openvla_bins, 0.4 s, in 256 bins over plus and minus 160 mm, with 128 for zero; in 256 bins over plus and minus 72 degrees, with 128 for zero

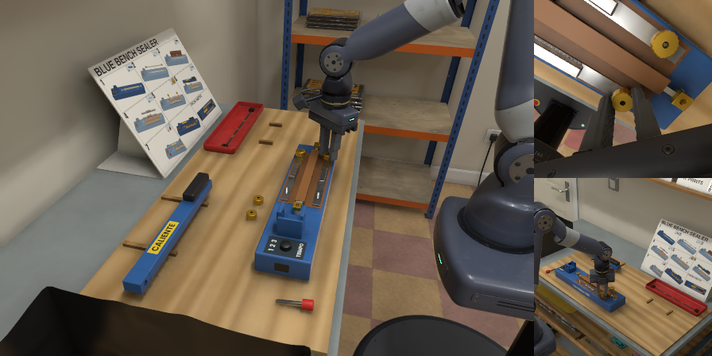R 145 -60 949, -2 84 54, -58 -45 68, 21. Base. Camera 1408, 2 -84 -54

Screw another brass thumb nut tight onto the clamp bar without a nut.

128 128 128 127 194 171 29 128 128 128
